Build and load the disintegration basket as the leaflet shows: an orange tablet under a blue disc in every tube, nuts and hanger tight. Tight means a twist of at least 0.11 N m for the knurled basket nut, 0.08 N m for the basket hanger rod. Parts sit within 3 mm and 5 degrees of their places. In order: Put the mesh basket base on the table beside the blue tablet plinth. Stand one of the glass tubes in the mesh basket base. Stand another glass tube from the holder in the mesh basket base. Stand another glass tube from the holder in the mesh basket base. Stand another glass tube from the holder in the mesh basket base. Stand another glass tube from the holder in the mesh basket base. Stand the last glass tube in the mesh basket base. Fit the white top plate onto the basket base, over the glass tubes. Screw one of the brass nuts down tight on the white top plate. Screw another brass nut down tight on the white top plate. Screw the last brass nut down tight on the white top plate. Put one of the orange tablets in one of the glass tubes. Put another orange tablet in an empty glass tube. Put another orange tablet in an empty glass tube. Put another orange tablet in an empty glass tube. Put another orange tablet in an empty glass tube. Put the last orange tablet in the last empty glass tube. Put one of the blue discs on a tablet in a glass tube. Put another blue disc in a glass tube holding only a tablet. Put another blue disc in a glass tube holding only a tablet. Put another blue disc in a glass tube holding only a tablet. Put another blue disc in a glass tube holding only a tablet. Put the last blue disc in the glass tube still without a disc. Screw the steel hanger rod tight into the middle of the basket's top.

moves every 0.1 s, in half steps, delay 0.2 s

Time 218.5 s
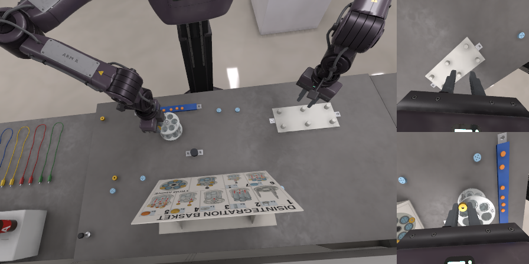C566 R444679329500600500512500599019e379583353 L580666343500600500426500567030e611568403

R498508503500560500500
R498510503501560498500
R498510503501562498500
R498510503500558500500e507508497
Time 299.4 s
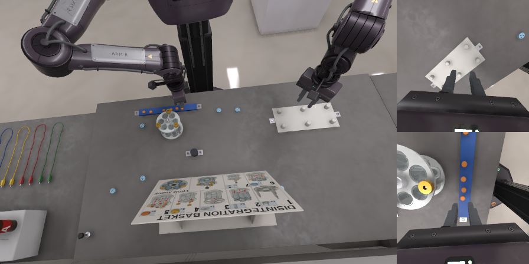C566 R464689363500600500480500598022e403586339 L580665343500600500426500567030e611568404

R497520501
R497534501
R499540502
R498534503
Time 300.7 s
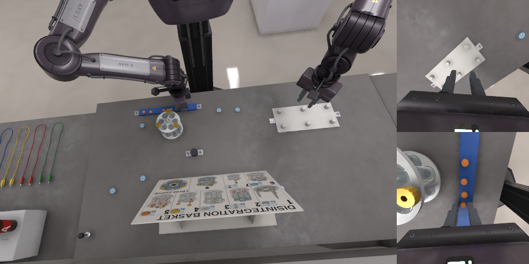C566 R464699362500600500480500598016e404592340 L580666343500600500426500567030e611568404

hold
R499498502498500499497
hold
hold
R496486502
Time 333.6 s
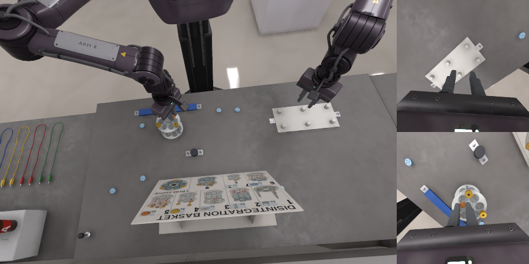C566 R458673338500600500448500415012e391575345 L580666343500600500426500567030e611567403

R499500502
R499508502
R498518503
R498524503
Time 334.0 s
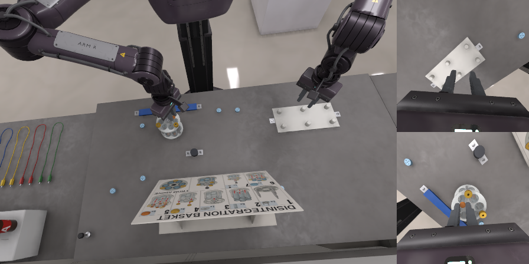C566 R458673338500600500448500415012e391576344 L580666343500600500426500567030e611567403

R499528502
R499524502
R498516503500500500505
R499508502
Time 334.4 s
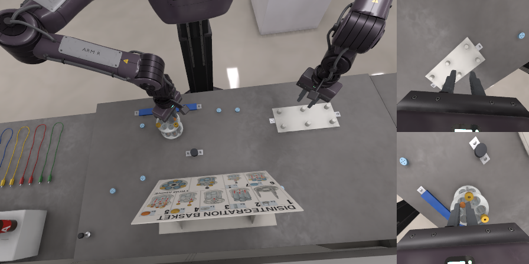C566 R458679338500600500448500415012e392579344 L580665343500600500426500567030e611567403

hold
hold
hold
hold
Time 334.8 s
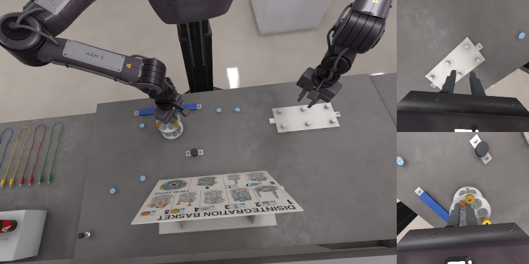C566 R459681338500600500448500414017e392580344 L580666343500600500426500567030e611567403

hold
hold
R496484502
R496466502
R493440503
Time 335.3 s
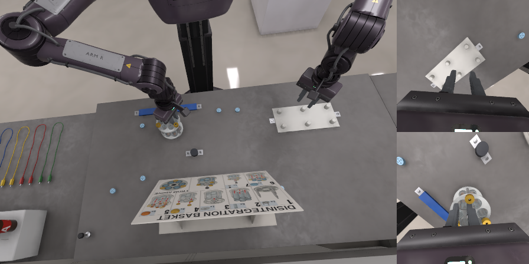C566 R458681338500600500448500415017e392579344 L580666343500600500426500567030e611567403

R481426504500500500515
R442458509
R406502514e425496559
R389526515
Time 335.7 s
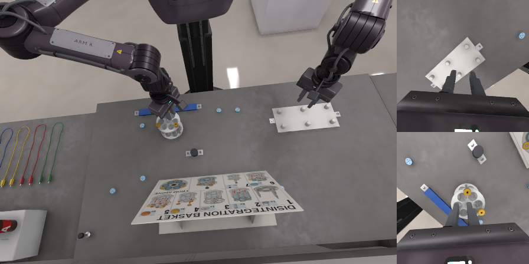C566 R455668338501600499448500414017e384573349 L580666343500600500426500567030e611567403

R388532516
R391536516
R399540514
R427558511
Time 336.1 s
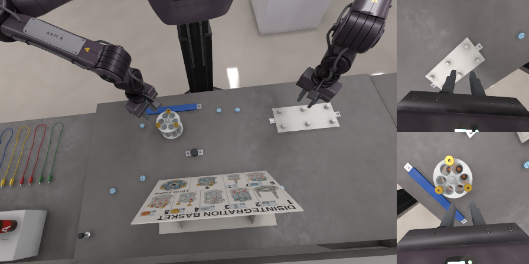C566 R431674342501600500448500414032e365576369 L580665343500600500426500567030e611568404

R457572508
R482560503
R496538500
R502518501
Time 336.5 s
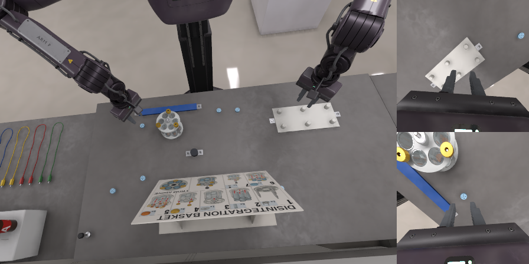C566 R417687344500600500448500414032e362580375 L580665343500600500426500567030e611568403

hold
hold
hold
R496508502
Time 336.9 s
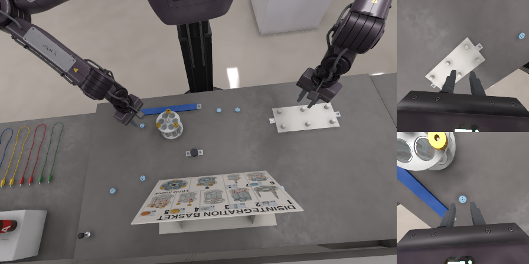C566 R417691343500600500448500414032e362581374 L580666343500600500426500567030e611568403

R496520502
R498532503
R501540503
R501532503
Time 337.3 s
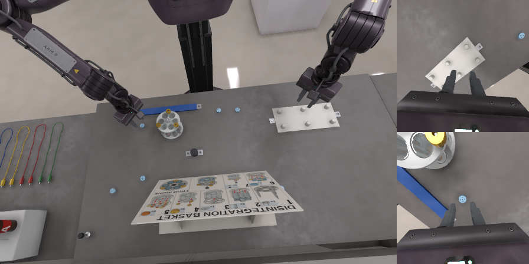C566 R417693344500600500448500414032e363582374 L580665343500600500426500567030e611568403

R499520502
R499508502
hold
hold
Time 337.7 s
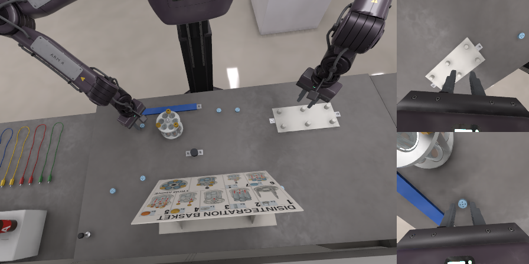C566 R417700344500600500448500414032e364584371 L580665343500600500426500567030e611568403

R500500500500500500486
hold
hold
hold
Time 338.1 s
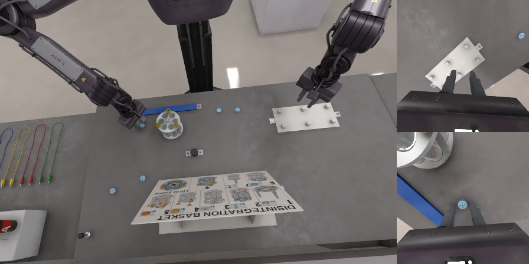C566 R417701344500600500448500414032e365584371 L580665343500600500426500567030e611568403

hold
hold
R501498503500500500497
hold
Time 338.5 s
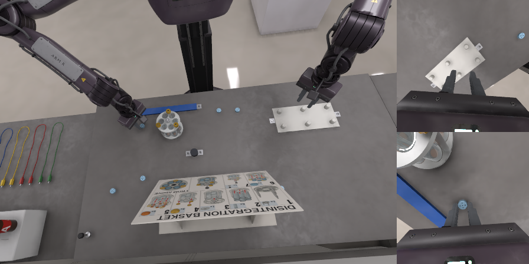C566 R417700344500600500448500414020e364584371 L580665343500600500426500567030e611568403

R499498502
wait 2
R501484503
R501462503
R504430500
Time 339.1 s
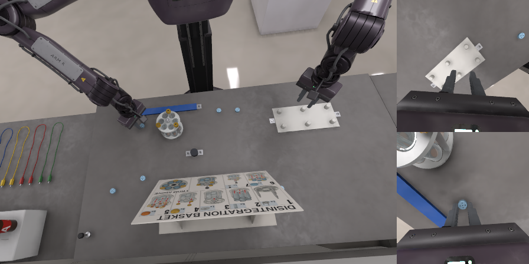C566 R417699344500600500448500414020e364584371 L580665343500600500426500567030e611568403

R511408498
R540404490
R568416482
R594442472
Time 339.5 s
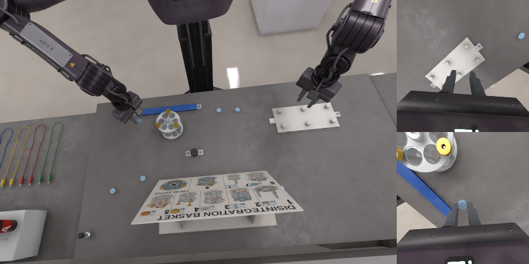C566 R419684343501600500448500415020e361580376 L580665343500600500426500567030e611568403

R610466465
R610480468e592490400
R600488473e589490419
R570498483
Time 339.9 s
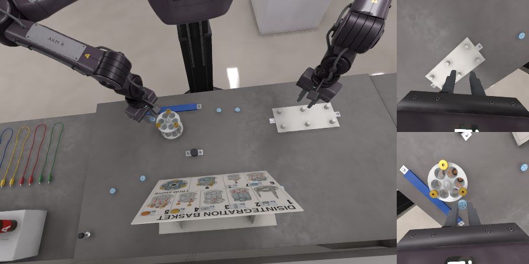C566 R440672336500600500448500414020e372578359 L580666343500600500426500567030e611568403

R540504492
R515504498
hold
hold
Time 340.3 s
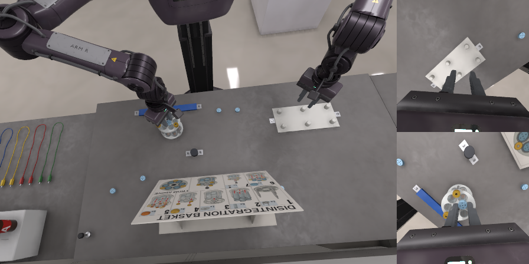C566 R455672332500600500448500415020e387577346 L580665343500600500426500567030e611568404

hold
R499512502
R498524503
R496526502
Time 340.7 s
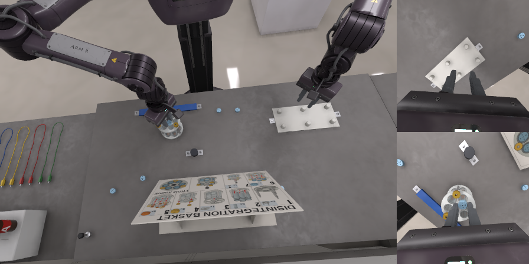C566 R454673332500600500448500414020e387577346 L580665343500600500426500567030e611568404

R497520501
R499518502
R499516502
R499512502
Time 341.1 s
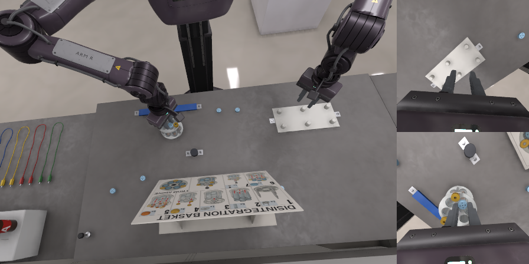C566 R454679332500600500448500414020e388580346 L580665343500600500426500567030e611568404

R498508503500502500505
hold
hold
hold
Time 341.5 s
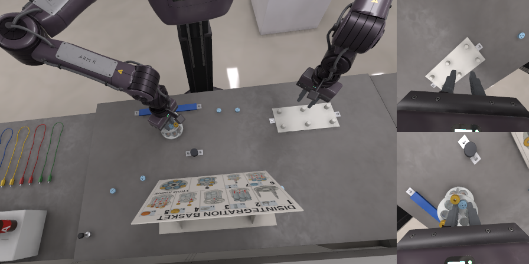C566 R454681332500600500447500415024e389581346 L580666343500600500426500567030e611568404

hold
hold
R497482501
R497460498
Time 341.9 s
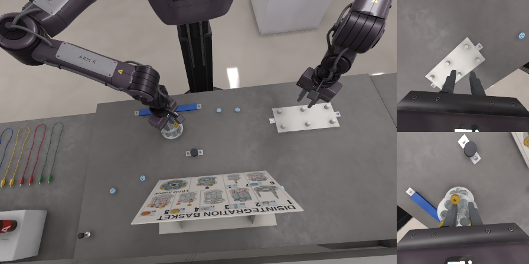C566 R454681332500600500448500415025e389581346 L580665343500600500426500567030e611568404

R491434487500508500500e491464506 Le499502494
R482420472500522500507e490442508
R463460443500542500500e489464510
R446512414500560500500
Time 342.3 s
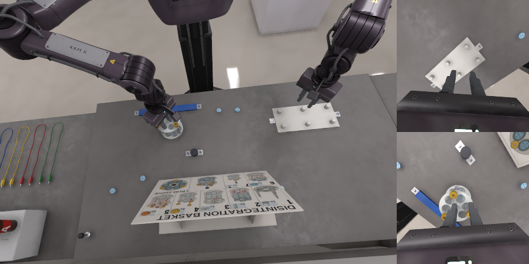C566 R452668329500600500441500419025e386573348 L580666343500600500426500567030e611568404

R440544405500566500500
R441556403500566500500
R441560406500566500500
R443558407497566501500
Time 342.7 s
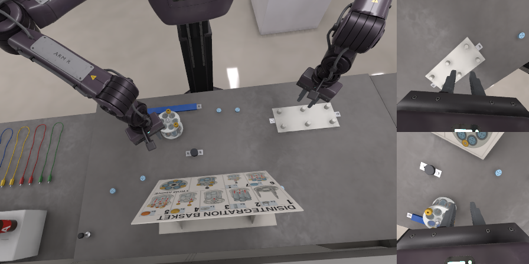C566 R440675308500600501410500456032e385576348 L580665343500600500426500567030e611568404

R444554413497562501500
R450550421497556501500
R464538441497542501500
R478524464499526502500
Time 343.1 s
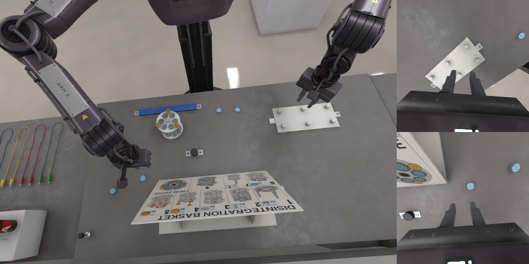C566 R428687288500600500400500503032e392584344 L580665343500600500426500567030e611568404

R491510485500512500500
hold
hold
R499500502
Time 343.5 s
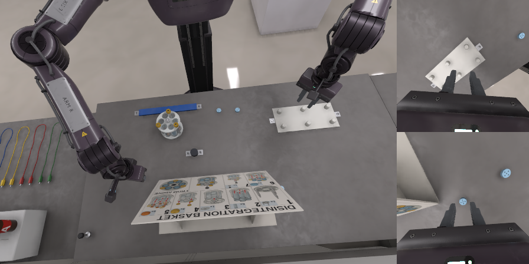C566 R425691283500600501401500515032e395587343 L580666343500600500426500567030e611568404

hold
hold
R498508503
R498518503
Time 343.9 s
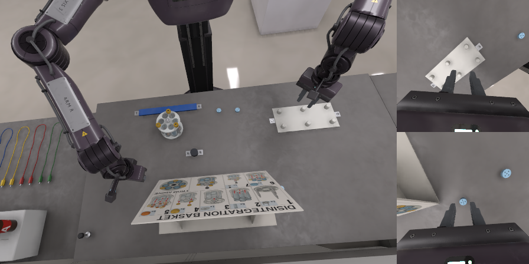C566 R425691283500600500401500515032e396587342 L580665343500600500426500567030e611568404

R498532503
R500540504
R500534504
R499520502497500501500
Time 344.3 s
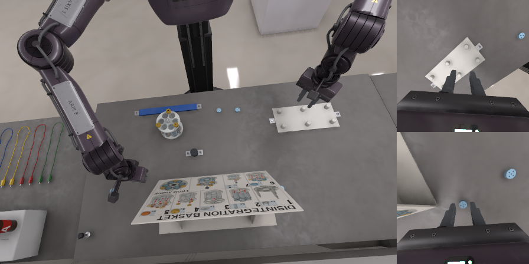C566 R425698283500600501401500515032e398591342 L580665343500600500426500567030e611568404

R499508502
hold
hold
R498498503500500500486
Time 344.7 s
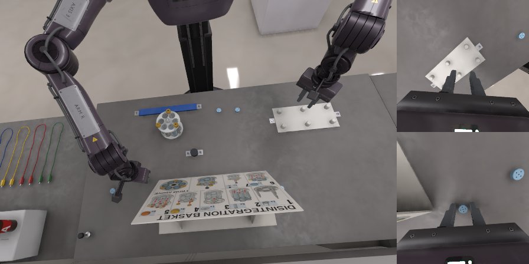C566 R425701283500600500401500515032e398592342 L580665343500600500426500567030e611568404

hold
hold
hold
hold
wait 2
